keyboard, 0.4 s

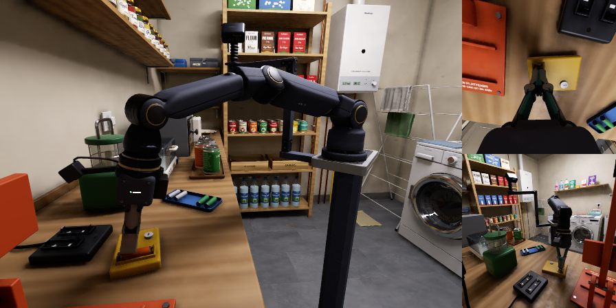R -176 238 325, -20 98 -7, -32 0 95, 0. Camera 288, 0 24 97, 100 0 0

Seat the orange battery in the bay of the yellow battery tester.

> d1 r21 w18 k2 j5
